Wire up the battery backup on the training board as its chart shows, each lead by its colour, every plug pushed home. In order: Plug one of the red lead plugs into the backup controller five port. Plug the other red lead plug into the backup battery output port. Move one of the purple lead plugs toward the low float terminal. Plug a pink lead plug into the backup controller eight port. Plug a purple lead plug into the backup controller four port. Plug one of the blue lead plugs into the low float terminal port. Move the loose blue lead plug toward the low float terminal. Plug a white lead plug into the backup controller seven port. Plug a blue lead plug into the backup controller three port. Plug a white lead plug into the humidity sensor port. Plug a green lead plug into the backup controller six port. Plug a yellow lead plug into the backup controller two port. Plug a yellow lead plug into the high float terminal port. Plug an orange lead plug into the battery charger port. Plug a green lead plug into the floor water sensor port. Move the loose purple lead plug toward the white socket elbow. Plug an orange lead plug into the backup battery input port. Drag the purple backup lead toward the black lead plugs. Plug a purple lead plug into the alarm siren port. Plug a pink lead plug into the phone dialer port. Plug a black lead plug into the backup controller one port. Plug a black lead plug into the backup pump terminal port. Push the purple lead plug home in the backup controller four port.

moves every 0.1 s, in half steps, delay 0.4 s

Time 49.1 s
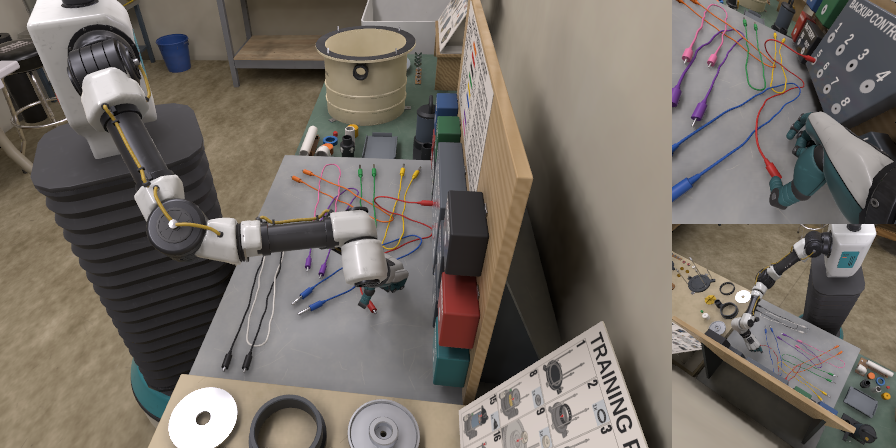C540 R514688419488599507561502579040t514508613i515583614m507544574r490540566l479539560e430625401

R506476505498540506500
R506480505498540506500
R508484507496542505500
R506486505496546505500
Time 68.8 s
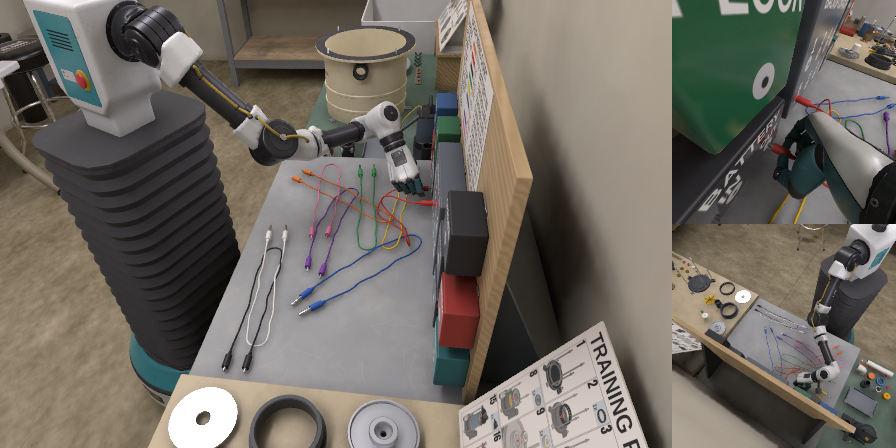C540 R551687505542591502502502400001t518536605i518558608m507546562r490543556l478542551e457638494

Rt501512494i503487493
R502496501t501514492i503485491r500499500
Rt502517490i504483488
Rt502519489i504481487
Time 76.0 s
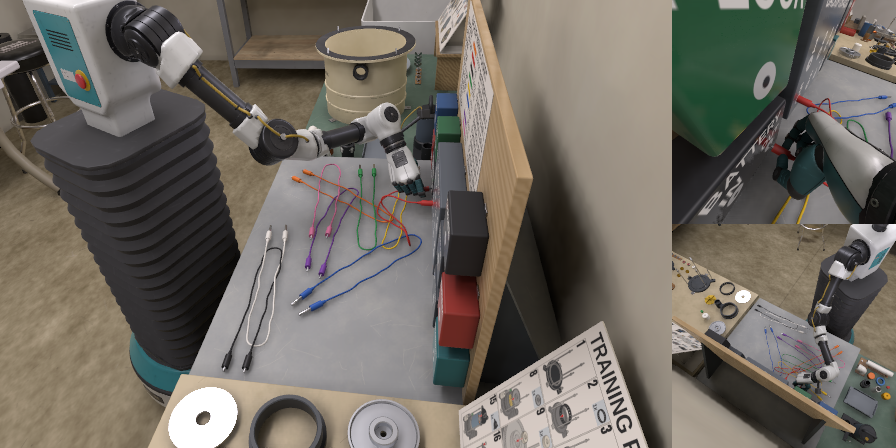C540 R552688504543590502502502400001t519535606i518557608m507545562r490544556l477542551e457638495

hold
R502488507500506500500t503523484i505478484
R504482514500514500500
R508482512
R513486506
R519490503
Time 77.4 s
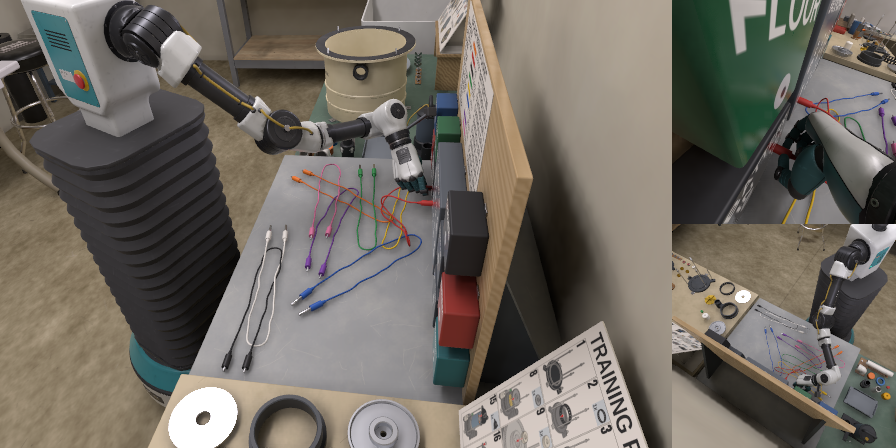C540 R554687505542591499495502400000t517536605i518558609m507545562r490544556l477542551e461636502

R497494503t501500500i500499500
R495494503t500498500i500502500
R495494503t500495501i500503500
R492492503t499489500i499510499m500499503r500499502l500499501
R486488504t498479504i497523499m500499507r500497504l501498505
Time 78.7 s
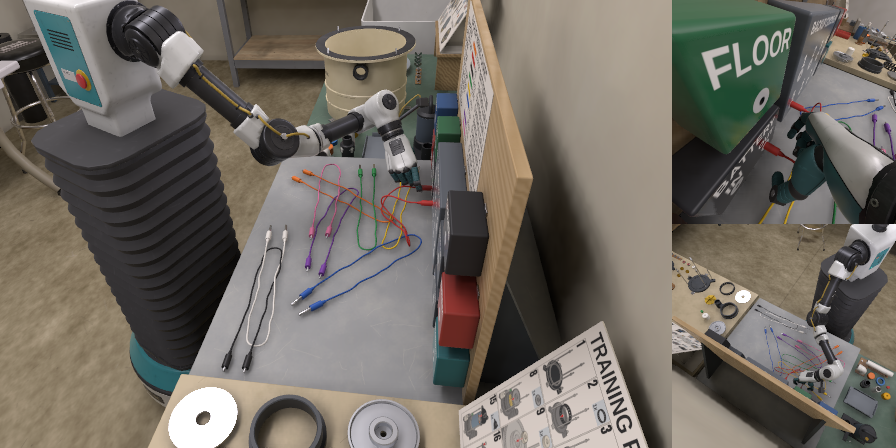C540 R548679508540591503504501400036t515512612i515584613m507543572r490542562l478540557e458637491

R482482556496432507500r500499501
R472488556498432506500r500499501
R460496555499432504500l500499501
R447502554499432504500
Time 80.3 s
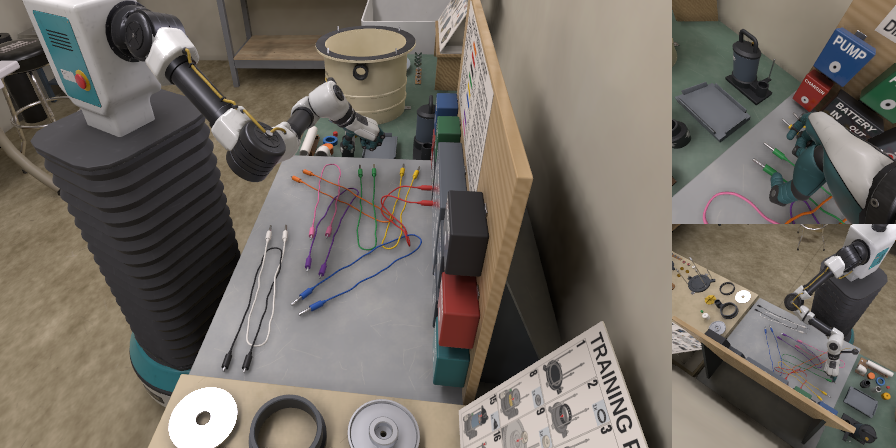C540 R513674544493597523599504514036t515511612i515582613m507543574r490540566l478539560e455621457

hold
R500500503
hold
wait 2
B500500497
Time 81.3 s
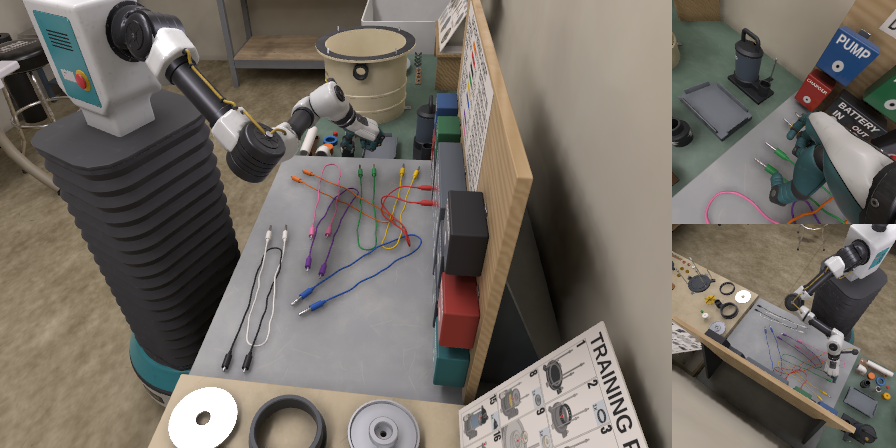C540 R513675544492597523599505514036t515511612i515582613m507543574r490540566l478539560e454622457

B503491444
B503490436
B503489428
B503488423
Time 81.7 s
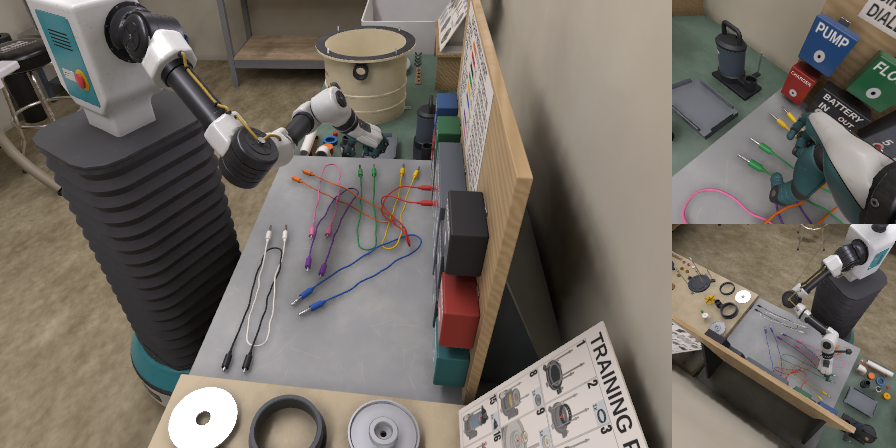C540 R516675533494597524600505507036t515511612i515582613m507543574r490540566l478539560e452622452

B504487418
B504487417
B504487416
B503487419
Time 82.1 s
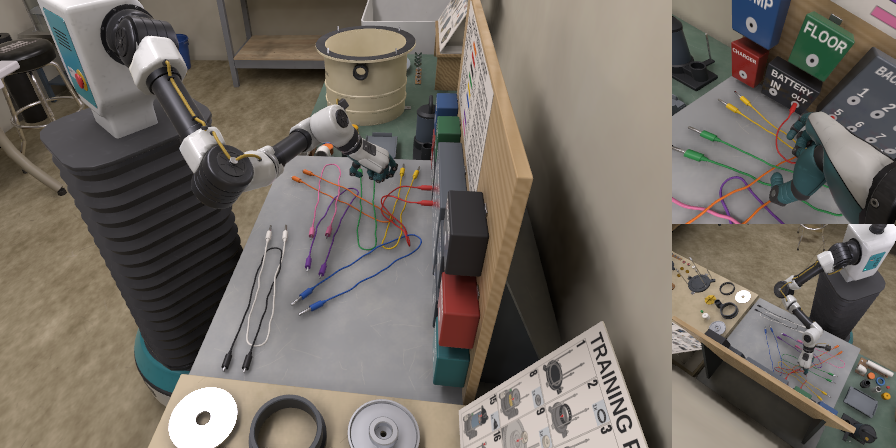C540 R518675502498597525599505488036t515511612i515582613m507543574r490540566l478539560e441621436

B503488422
B503489428
B503490436
R499496504 B503491444
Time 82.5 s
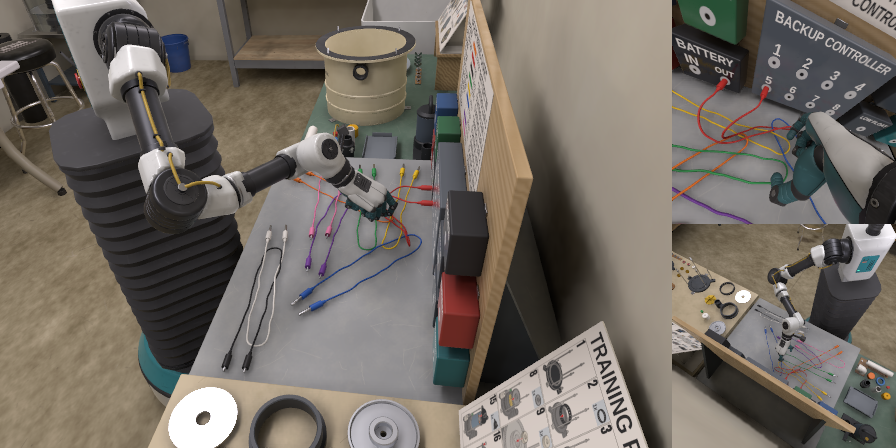C540 R514675465504597525594505465036t515511612i515582613m507543574r490540566l478539560e423621418

B502493455
B502495466
B501497479
B500499490
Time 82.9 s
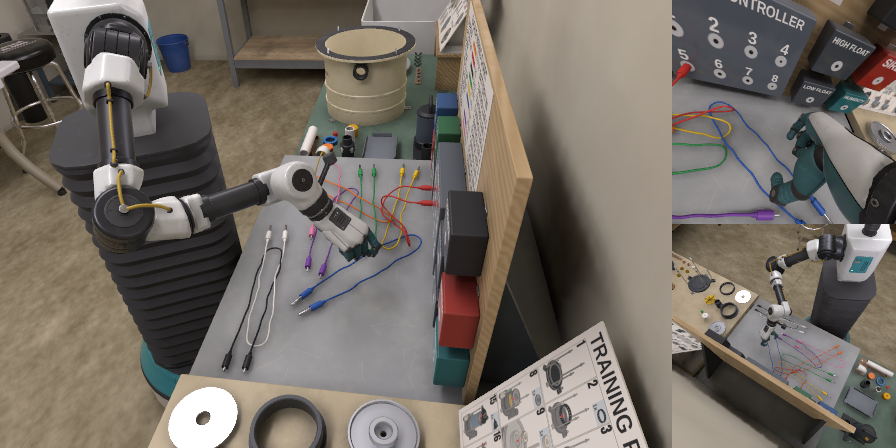C540 R502675432509597523584505446036t515511612i515582613m507543574r490540566l478539560e400621405

hold
hold
hold
hold
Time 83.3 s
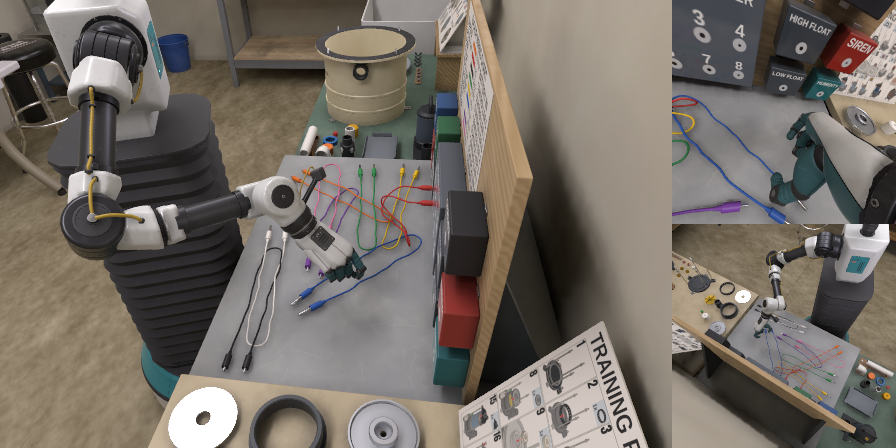C540 R496675422511597522580505440036t515511612i515582613m507543574r490540566l478539560e394621402

R502504510493482496500
R503508518487464494500
R502514528487454497500
R498514536490452499500
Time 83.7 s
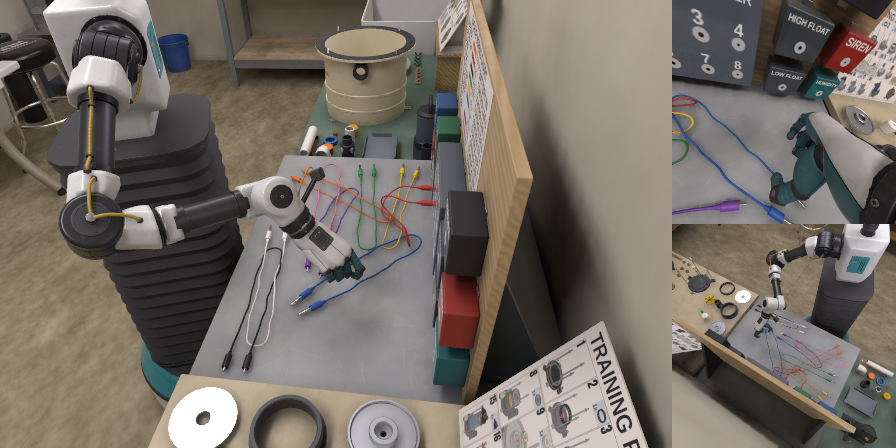C540 R496675422511597522580505440036t515511612i515582613m507543574r490540566l478539560e393621402

R482504535492452501500
R461492529490452502500
R453504523492460503500
R457530518496468505500
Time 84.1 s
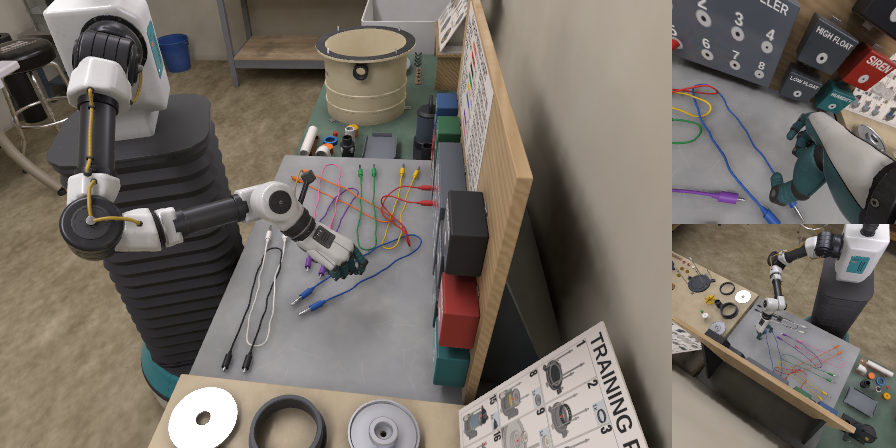C540 R496677426508598518592499461036t515511612i515582613m507543574r490540566l478539560e392623403

R470544516500480503500
R483542517502488501500
R494528516
R499512510
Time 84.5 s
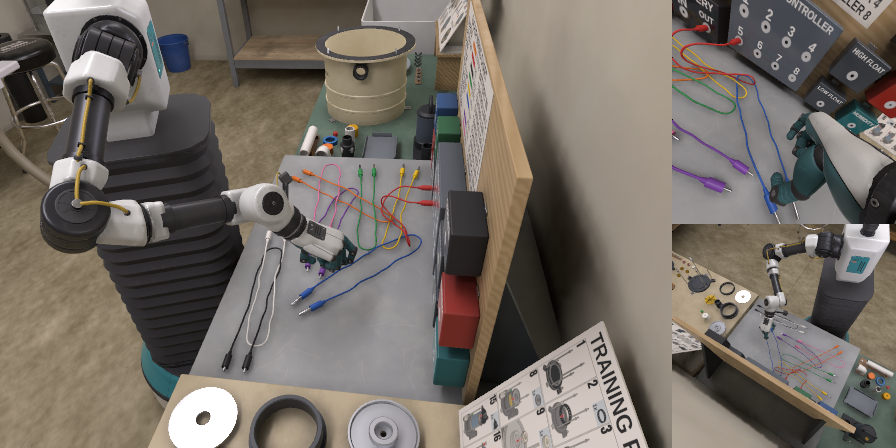C540 R489679431502599513600499491036t515511612i515582613m507543574r490540566l478539560e391611396

hold
hold
R501500508t500501498i500498497
R500504518t502512494i502488495
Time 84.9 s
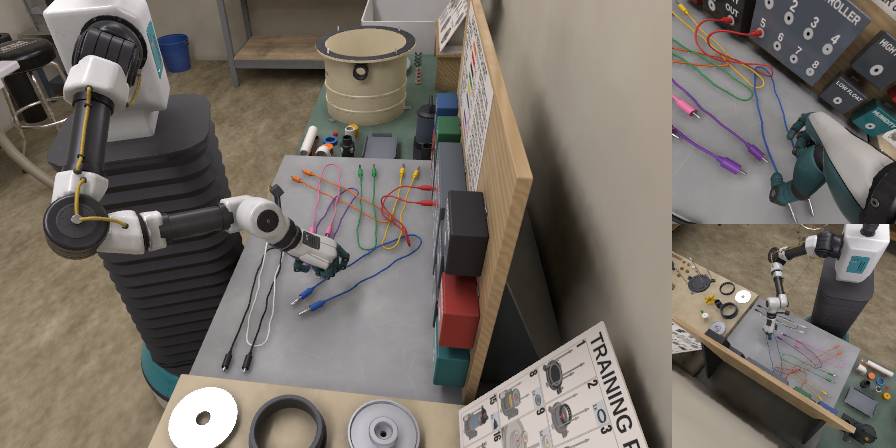C540 R485686433500599514600500499036t515511612i515582613m507543574r490540566l478539560e386621401

R500508524
R500510524t502510496i502490497
R501514523t501502499i501495499
R500518521502500501500
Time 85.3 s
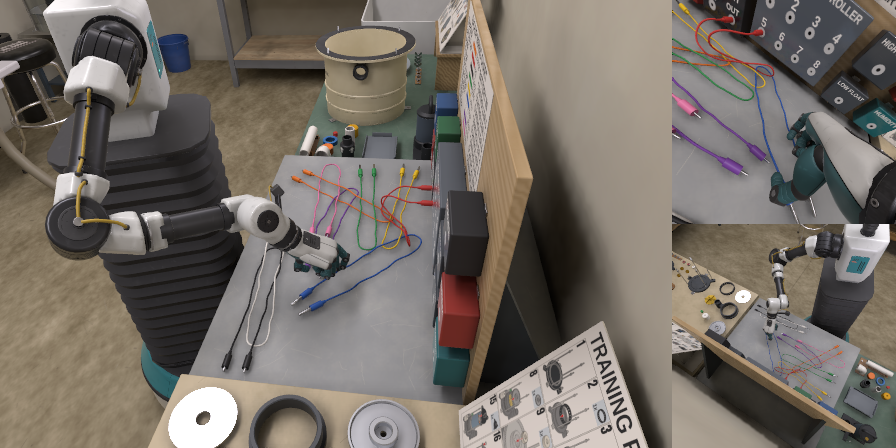C540 R486687434500599514600500499034t515512611i515580611m507543574r490540566l478539560e386623403

R500520524t500499500
R500522521t500503500
R501524514t500501500
R500526506t500503499i501496499m500500499r500500499l501500499
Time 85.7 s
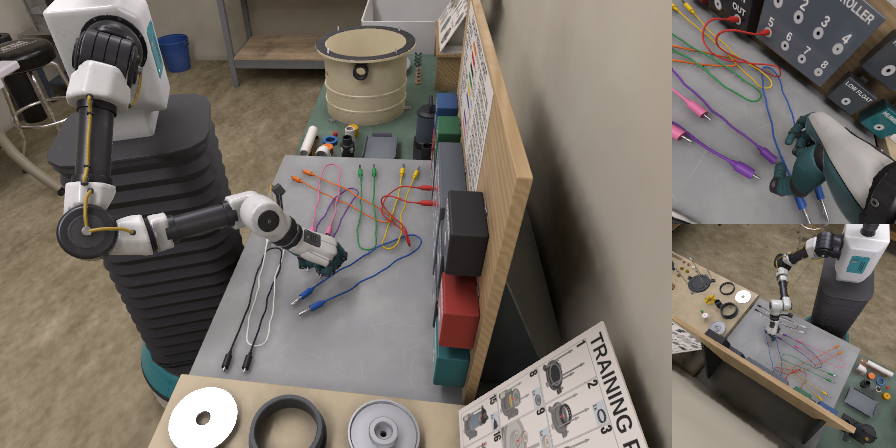C540 R485690439500599514600500499017t517523607i517568607m507543574r490540566l478539560e384632410

R500522503t500502500i499500500m499500500r500500501l501500500
R500518503t500504499i500497499m500500499r500500499l500500499
Rt500501500i499502500m500501500r500500501l500501500
hold
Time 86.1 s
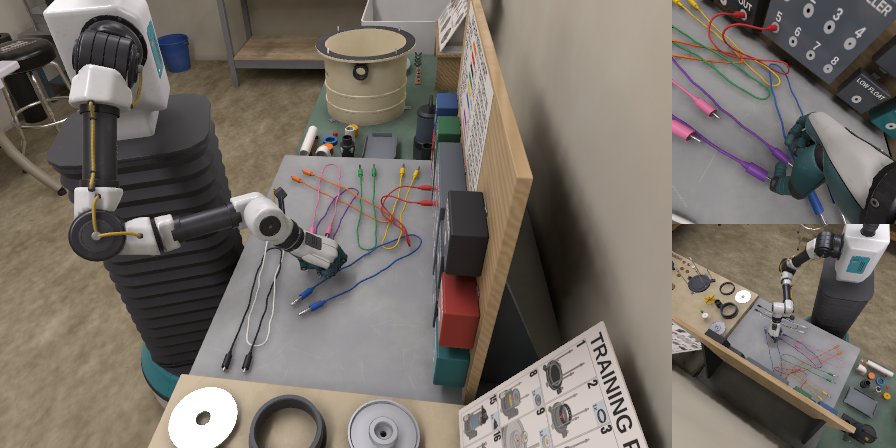C540 R485695442500599514600500499016t517524607i517567608m507543574r490540566l478539560e383639418

R499500502t500499501i499502501m500500501
hold
Rt500499501i499502501l500499500
Rt500498501
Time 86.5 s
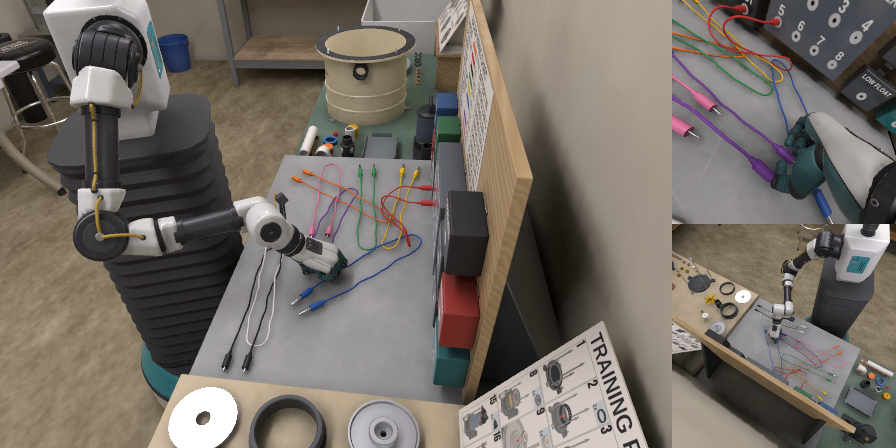C540 R485698442500599514600500499012t517527606i517566607m506544574r490540566l479539559e382642421

Ri500502501
Rt501504501i501496501
Rt501504500
Ri500495500
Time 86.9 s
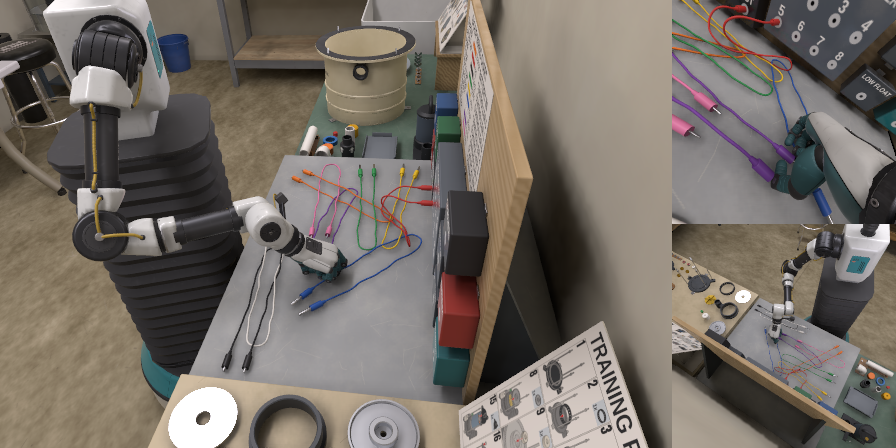C540 R485698442500599514600500499013t517527606i517567607m506543575r490540566l479539560e382642421

Rt500503499i500494499
Rt500502500
R499502502t500502500i501495500
Rt500502500i501495500
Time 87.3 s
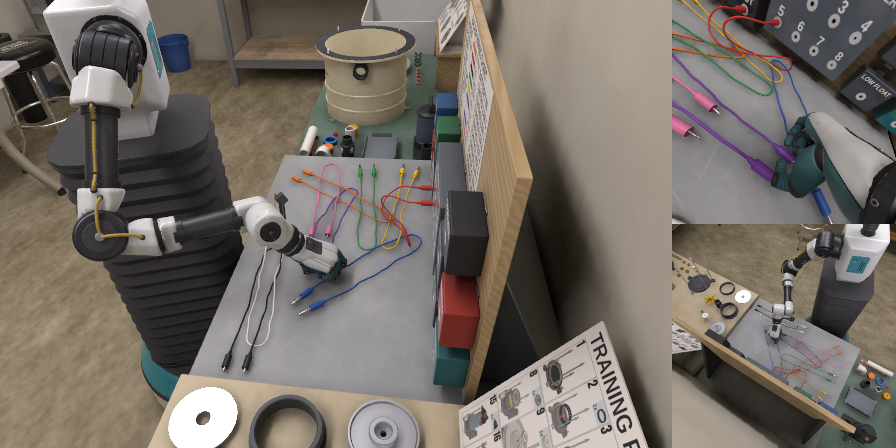C540 R486698442500599514600500499009t518530607i518565608m506543575r490540567l478539560e382642421

Rt500503500i501495500
Rt500499499i500499499
Rt501507496i502492495m500500498r500500498l500501499
Rt502515492i503485491m500500497r500500497l501500497
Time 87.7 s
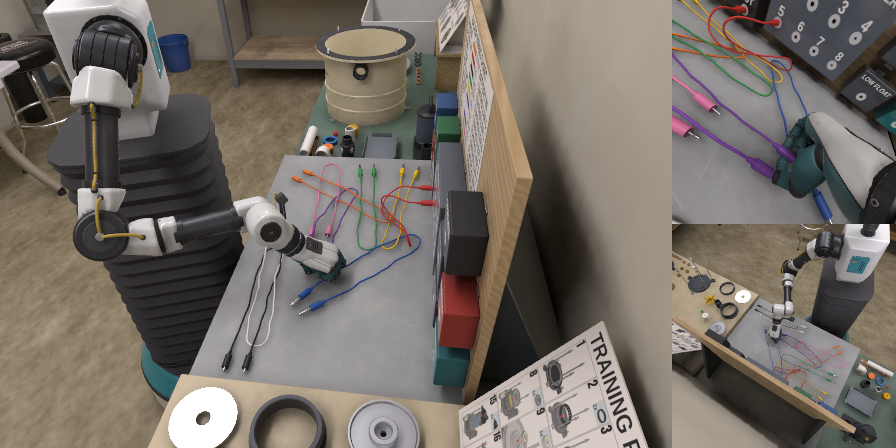C540 R486698442500599514600500499005t518532607i518561608m506543574r490540567l478539560e382642421

Rt503520489i504481488m500500497r500500497l501501497
Rm500500497r500500497
Rt502518490m500500497r500500497l501500498
Rm500500497r500500497l500500498
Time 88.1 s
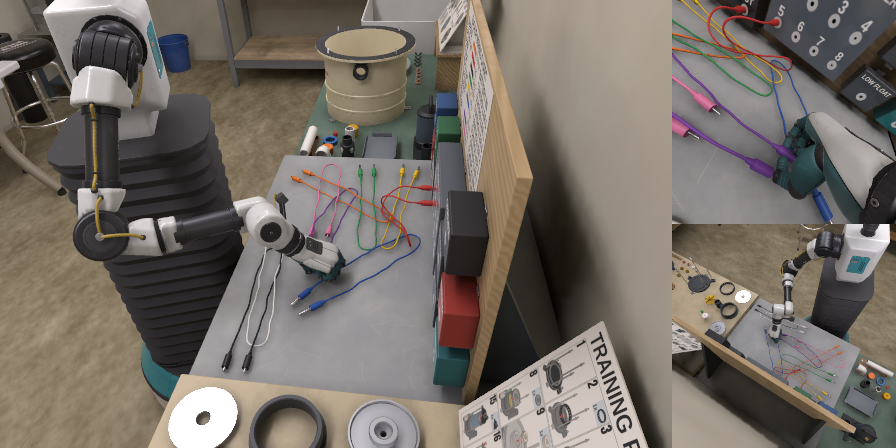C540 R486698442500599514600500499002t518534605i519558607m506543573r490540565l478539559e382642421

Rt502518490i504482489m500500497r500500497l500500498
Rm500500497r500500497l500500498
hold
Rt503518489m500500497r500501498l500501498
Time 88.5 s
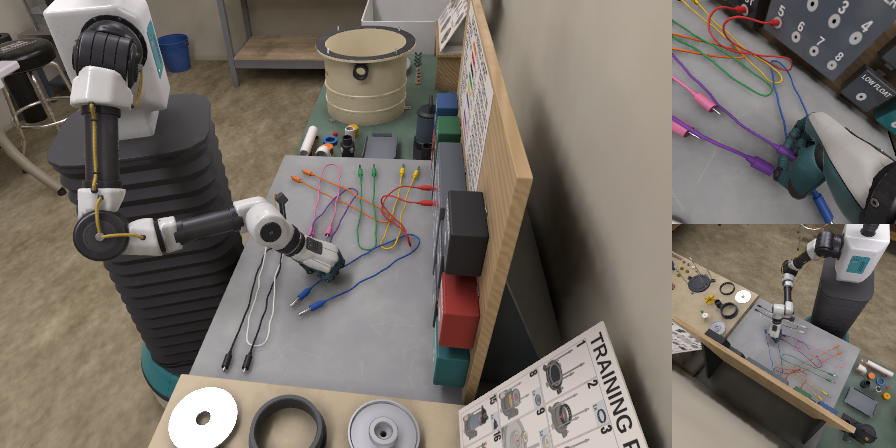C540 R486698442500599514600500499000t518536605i519558607m507543569r490540562l479540556e382642421

R500496500
R503470500500496500500
R510442498500490500500i504481488m500501498r499501499l500501499
R527420494500478500500
